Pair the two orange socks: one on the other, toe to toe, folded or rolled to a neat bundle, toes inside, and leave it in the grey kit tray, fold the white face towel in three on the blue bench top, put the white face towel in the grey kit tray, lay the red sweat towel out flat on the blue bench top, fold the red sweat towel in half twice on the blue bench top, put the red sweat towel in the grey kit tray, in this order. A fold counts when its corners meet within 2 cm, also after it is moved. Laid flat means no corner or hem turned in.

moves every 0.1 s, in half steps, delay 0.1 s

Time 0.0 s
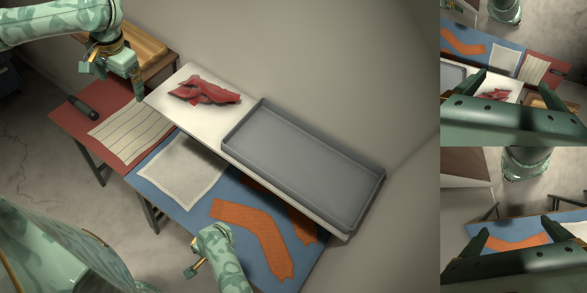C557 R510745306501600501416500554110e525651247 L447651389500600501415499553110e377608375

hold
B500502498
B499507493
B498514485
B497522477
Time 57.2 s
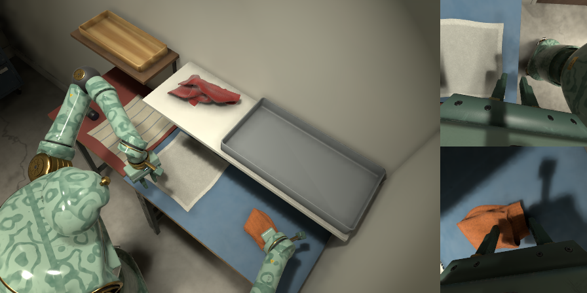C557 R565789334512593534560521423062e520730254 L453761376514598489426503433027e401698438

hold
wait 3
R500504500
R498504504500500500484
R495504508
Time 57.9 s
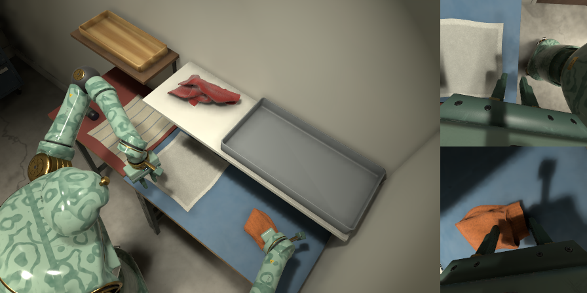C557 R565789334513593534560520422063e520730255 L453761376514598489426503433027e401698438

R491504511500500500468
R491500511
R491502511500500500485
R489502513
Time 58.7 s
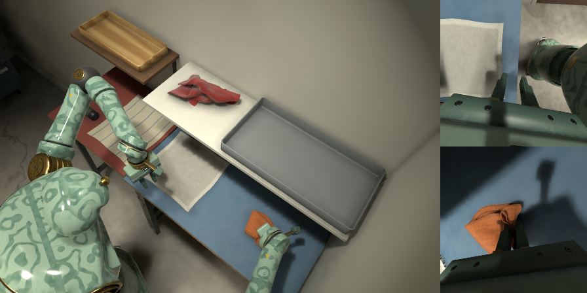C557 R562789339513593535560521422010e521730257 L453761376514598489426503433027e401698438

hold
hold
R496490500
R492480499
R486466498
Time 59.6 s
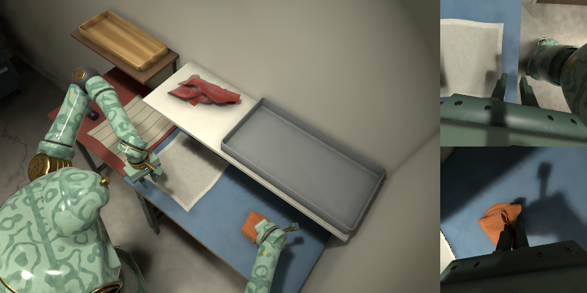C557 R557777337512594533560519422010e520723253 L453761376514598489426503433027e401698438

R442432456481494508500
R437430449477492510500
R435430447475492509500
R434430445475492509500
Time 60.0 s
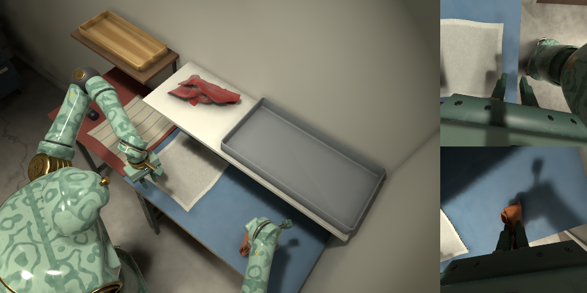C557 R545763328507598520563511423010e517713249 L453761376514598489426503433027e401698438

R434430445477492508500
R441426453481494508500
R448418464487496507500
R460408484500498504500
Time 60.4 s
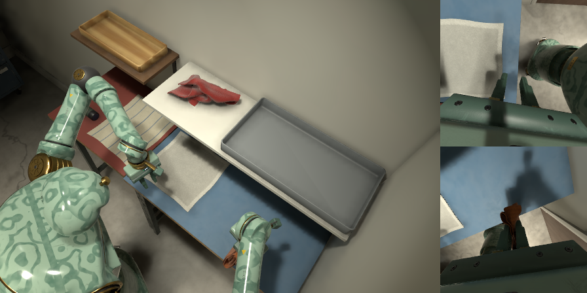C557 R532747317501600506566503425010e513703245 L453761376514598489426503433027e401698438

R472400497510500503500
R479396506516500502500
R483394512518502500500
R484392514520502500500
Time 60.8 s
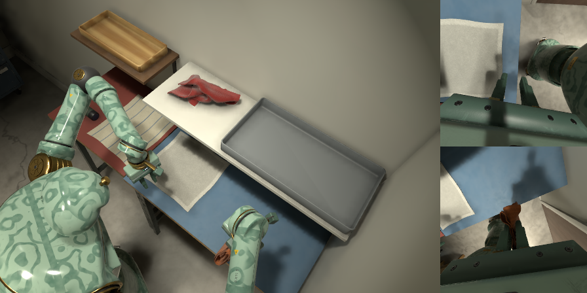C557 R526726317500599513566510426010e510695244 L453761376514598489426503433027e401698438

R488394517520500500500e479460506
R498396520520496500500
R507398527520492500500
R518404534518490500500
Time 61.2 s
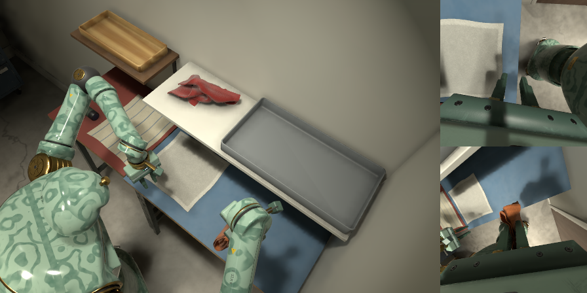C557 R525703321499596528567521429010e506686248 L453761376514598489426503433027e401698438

R526404537518488500500
R528408537518486500500
R526418535516486500500
R521438528512490499500
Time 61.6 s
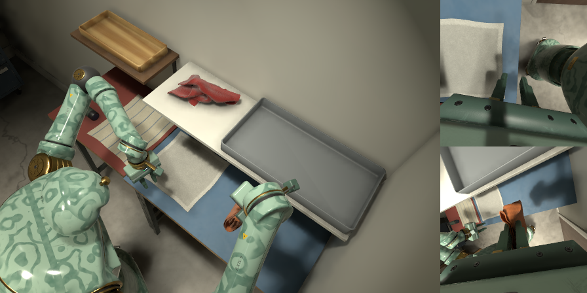C557 R530683328495592540573531439010e501677262 L453761376514598489426503433027e401698438

R514460518508494499500
R507480507504496498500
hold
hold
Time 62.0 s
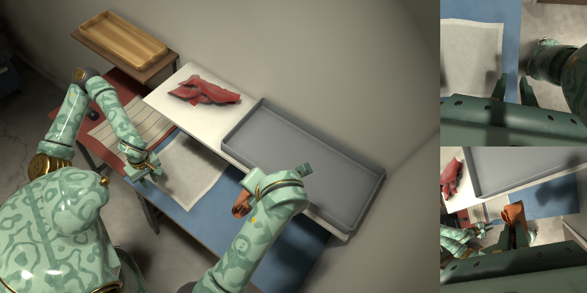C557 R532675332493590544576533444010e499674269 L453761376514598489426503433027e401698438

hold
R498500500
hold
R496492498 L498492500e504508500
R494476497e490478503 L496478498502500500500e505516507
R494462497e483462506 L496464498e503514506
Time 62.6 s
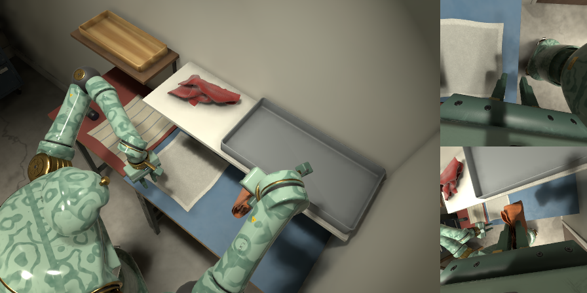C557 R532674332493590544576533444010e498672269 L453760376514598489426503433027e401700439

R496458498500500498500e481456510 L498460498e500506502
R500466500e484464514 L500468500e500506502
R506486503e495482513 L502484500e504518502
R506500505500500502500e499496510 Le504520502
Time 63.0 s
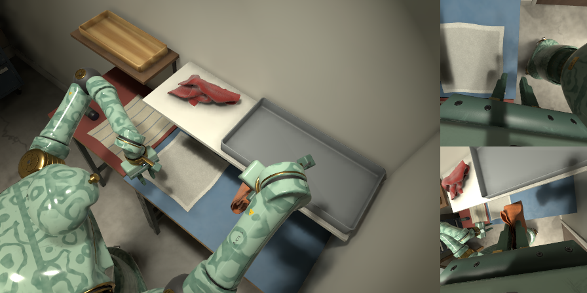C557 R532666331494590544576533444010e495665272 L453752376514598490426504433027e402702439

L502500500
hold
hold
hold
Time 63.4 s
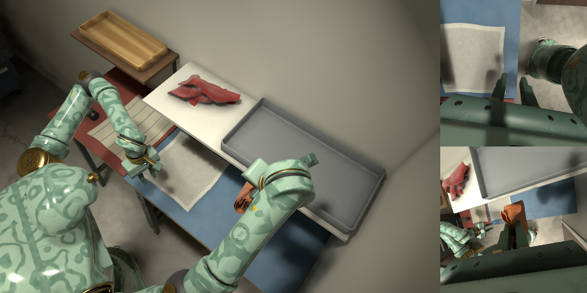C557 R532667332493590544576533443010e495665272 L453752376514599490426503433027e402703439

hold
hold
hold
hold
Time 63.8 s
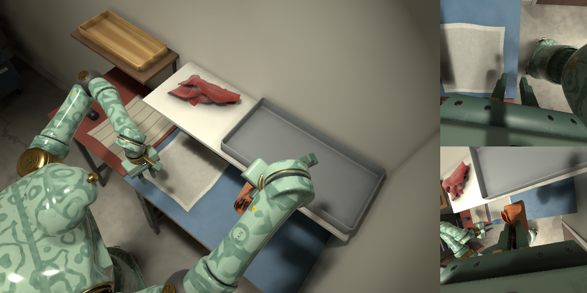C557 R532667332493590544576533443010e495665272 L453752376514599490426503433027e402703439

hold
hold
hold
hold
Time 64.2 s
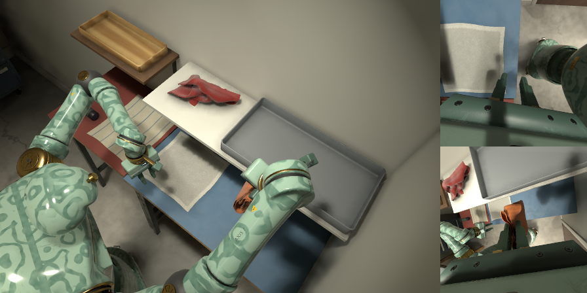C557 R532667332493590544576533443010e495665272 L453752376514599490426503433027e402703439

hold
hold
hold
hold
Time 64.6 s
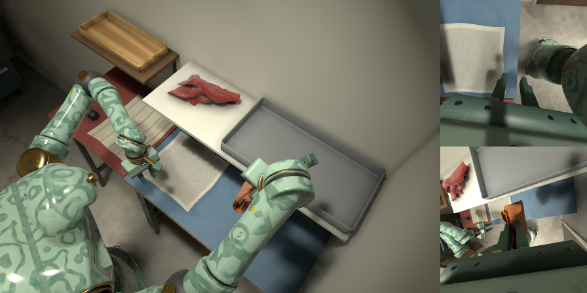C557 R532667332493590544576533443010e495665272 L453752376514599490426503433027e402703439

hold
hold
hold
B501500502
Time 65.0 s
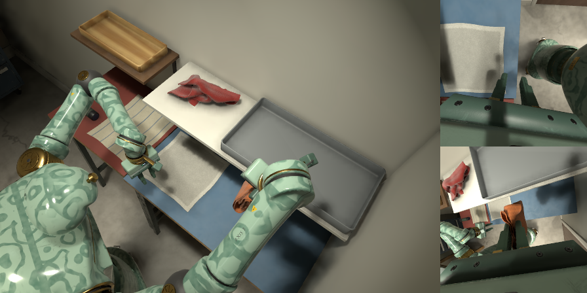C557 R532667332493590544576533443010e495665272 L453752376514599490426503433027e402703439

B504499511
B508498523
B512497535
B516497545
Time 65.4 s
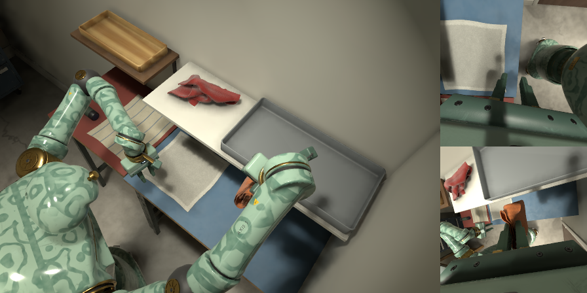C557 R533667339491590543578533447010e499665280 L452752380514599491429504430027e397703441

B519497552
B520496555
B519496555
B518496551
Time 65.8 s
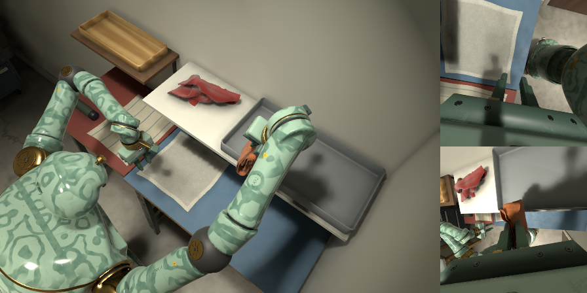C557 R533667366485590541586533460010e509665303 L446752393515599493441503419027e381703445

B516497544
B513498535
B508498524
B504499512
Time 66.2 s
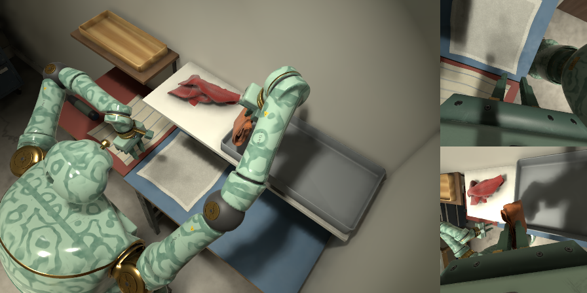C557 R530667387480590539590533471010e513665319 L440752403516599495451503413027e371703446

hold
hold
hold
hold
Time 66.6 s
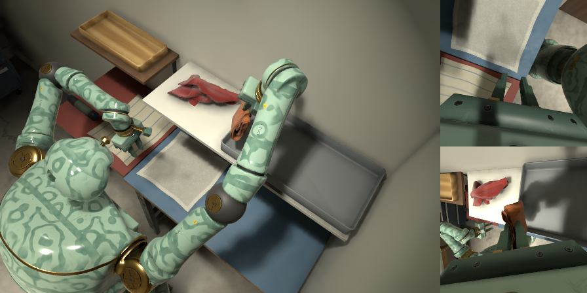C557 R529667388479590539590533472010e514665319 L440752404516599495452503412027e371703446

R509498495500506502500
R519500492500514504500
R534500488500522504500
R546502483499530506500
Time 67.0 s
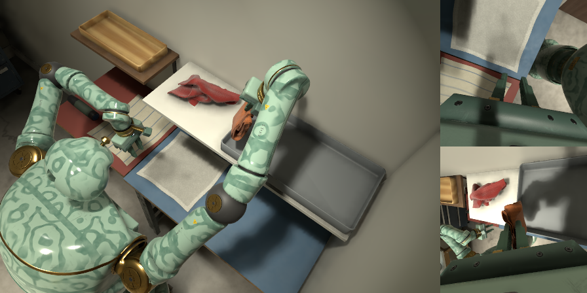C557 R532667387480589540587535465010e514665319 L440752404516599495452503412027e371703446

R553502480499536508500
R553502480499536508500
R546510483501532508500
R538524488501528510500
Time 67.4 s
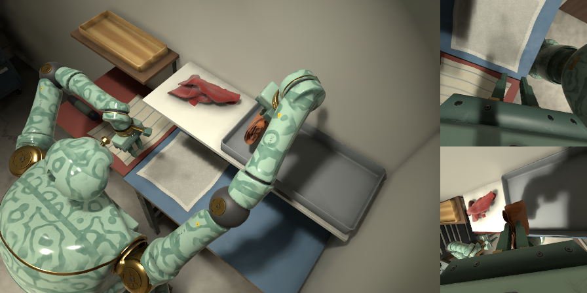C557 R543668383486589544573539445010e517667316 L440752404516599495452503412027e371703446

R523544494505518511500
R508560499509508511500
R505564494509504509500
R509562487507502507500
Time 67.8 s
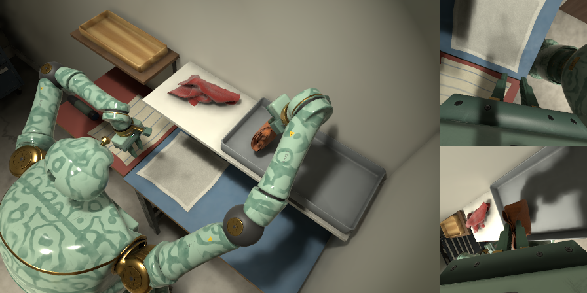C557 R548679383484586549563547438010e528676305 L440752404516599495452503412027e371703446

R519558476504500504500
R528554469
R530552467
R528550469
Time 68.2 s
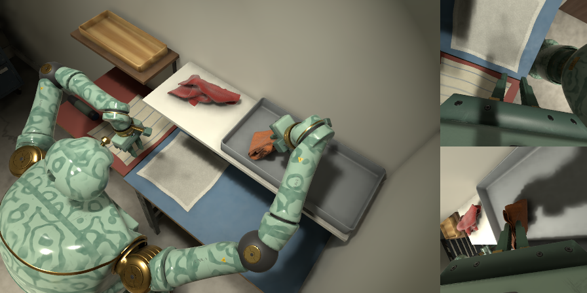C557 R553691378483584551562550439010e535686295 L440752404516599495452503412027e371703446

R525544473
R523538476
R516528482
R509520489500500500512
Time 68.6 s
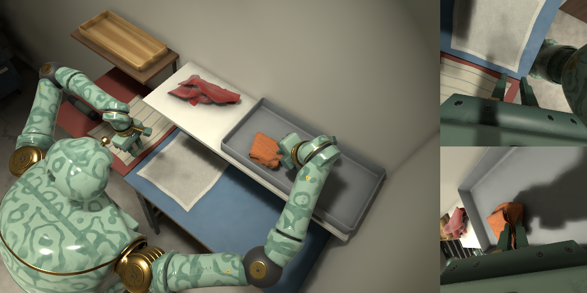C557 R558701372483584551562550439010e537691290 L440752404516599495452503412027e371703446

R503510494
hold
hold
R500496498500500500504
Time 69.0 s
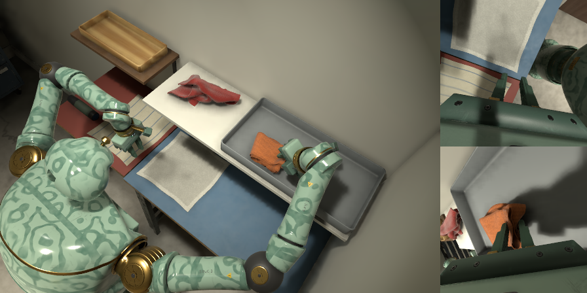C557 R559703371483584551562550439022e537692289 L440752404516599495452503412027e371703446

R502496496
R507496493500500500522
R511492487
R516484482498500498500
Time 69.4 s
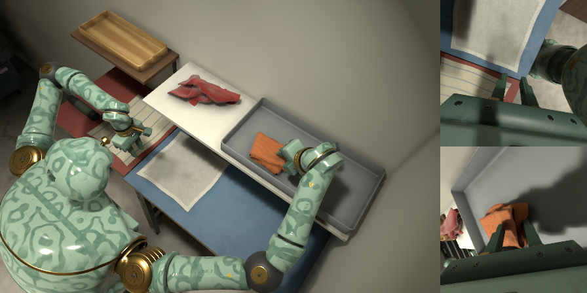C557 R560702370482584551562550439048e537691289 L440752404516599495452503412027e371703446

R518470480494500495500
R518458480493500491500
R514454479491498487500
R510452479488496483503
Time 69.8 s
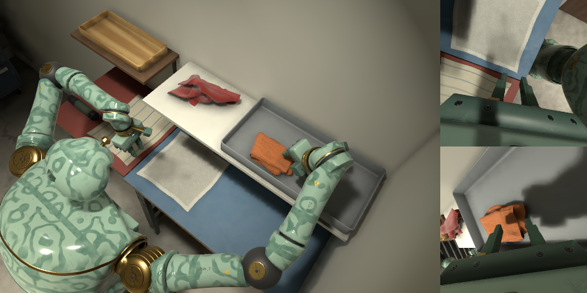C557 R564695366486587548564544438048e534685292 L440752404516599495452503412027e371703446

R504458480488494477503
R500464480489490473500
R496470477487488470500
R494472479487486468500
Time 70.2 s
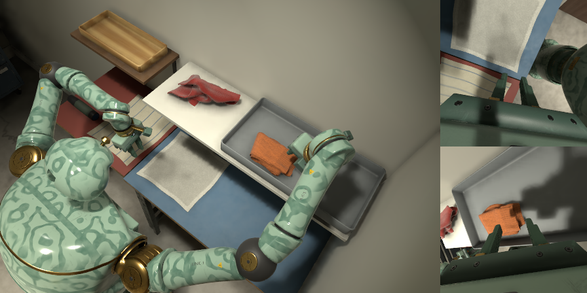C557 R565687362500592540574527439051e530677292 L440752404516599495452503412027e371703446

R494474481487486468500
R496478481489488473500
R496484485492492479500
R497490492495494487500e499500494
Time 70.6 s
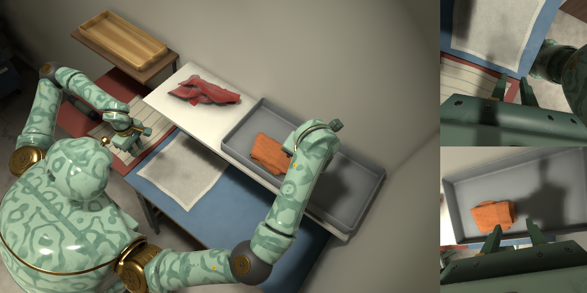C557 R565682358517593533583504445051e527674289 L440752404516599495452503412027e371703446

R498494496
hold
R498498498500500498500
hold
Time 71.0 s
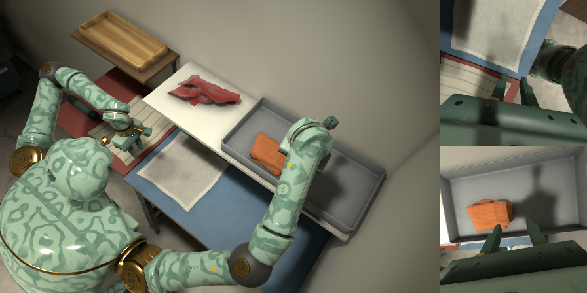C557 R564681357520593532584500446051e527674289 L440752404516599495452503412027e371703446

R498498500500500500500
hold
hold
R489498493500496500500 L498506498498502498500
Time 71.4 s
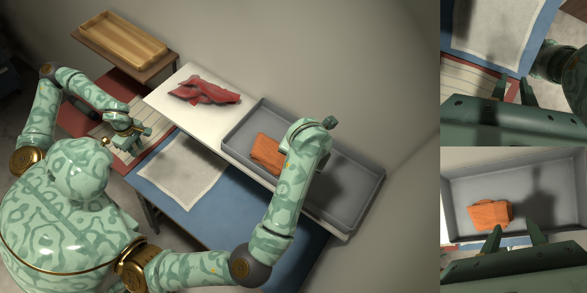C557 R564681357520593532584500446051e527674289 L440752404516599495452503412027e371703446

R473500485500490500492 L498516498495504493500
R454500475500482502500e507516469 L498530498491506487500
R439500467498476502493e508520463 L498542496488506483500
R424502460498470502500e507524456 L498554496484510480500
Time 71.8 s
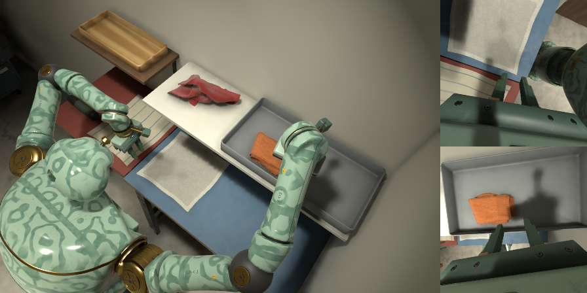C557 R557681353517593533589500455036e528677282 L440757403523597490450503414027e365710447

R410504454498466502493e503524452 L498562496480512478500
R408510458498464502500e507528458 L499564494479512476500
R413522464498462502500e512536467 L497562494481512474500
R424542476500462502500 L496560496482510476500
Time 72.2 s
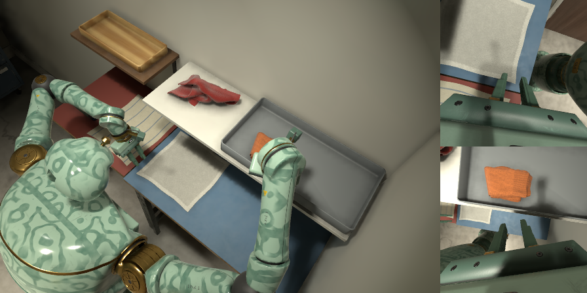C557 R539683345508593535598499478029e530684273 L440771402537589474442500418027e352724446

R435560489504464502500 L498554496484510480500
R445576504506464503500 L500540496488508485500
R450590513508464503500 L500526498491504489500
R452596519508466503500 L498512500
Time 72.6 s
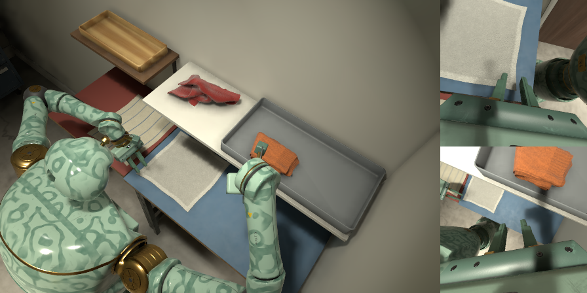C557 R526697343498592539600499505029e534696268 L439781402546580462437500422027e344732443

R451594523508466503500 L500504500498500498500
R451592529506468505500
R450590533506470505500
R450590537506472503500
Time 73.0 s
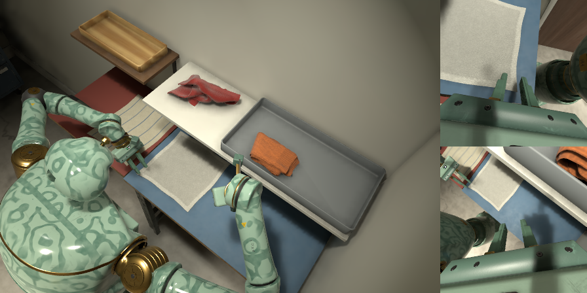C557 R516718349487590541596500529029e536706266 L439783402548579461437500423027e344732443

R448590539508472503500e506520505
R448588539508472505500e508516515
R450588537506472505500e512514523
R450590535506472505500
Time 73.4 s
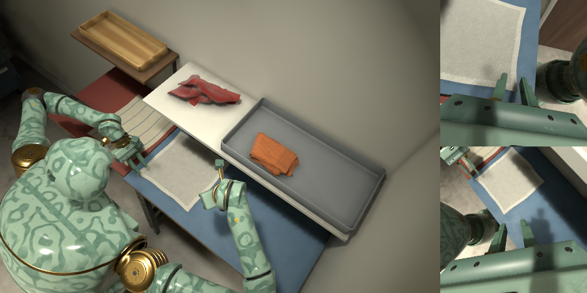C557 R505737357477588541587500548029e537709269 L439783402548579461437500422027e344732443

R448592533508474505500
R449594529509476507500
R449594523509478507500
R450594517509480507500
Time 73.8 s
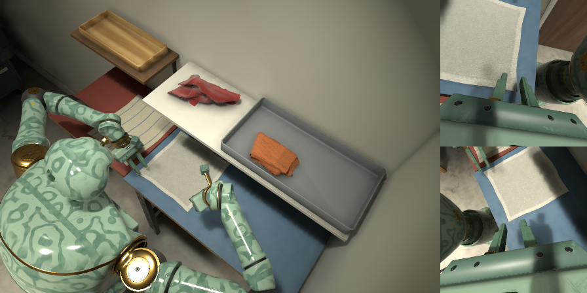C557 R494757364466585540577500564029e540715276 L439783402548579461437500422027e344732443

R450594515509480509500e509534531
R454586513509482509500e507532533
R463572510507486507500
R475552507506490505500
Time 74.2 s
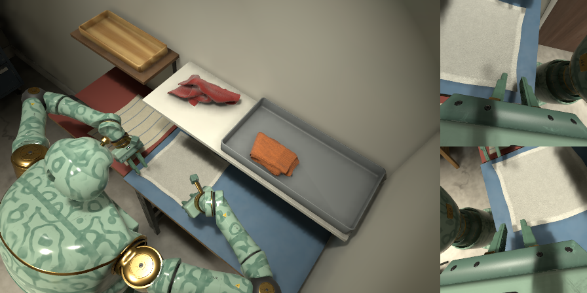C557 R483777367455580539566500575029e542722283 L439783402548579461437500422027e344732443

R483532504504494502500
R492514501
hold
hold
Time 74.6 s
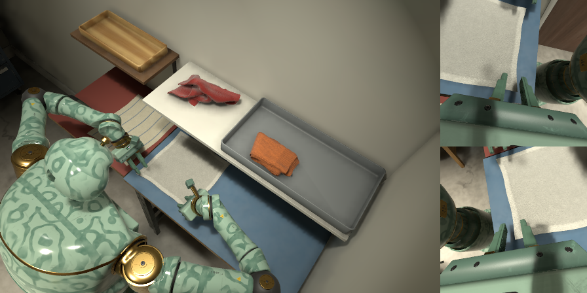C557 R481782368453579539564500577029e542725284 L439783402548579461437500422027e344732443

hold
hold
R500500500
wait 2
R500512500500498500500 L498508496
R500524500500496500500 L499520492500498500500
R502532500500494500500 L501530490500496500500
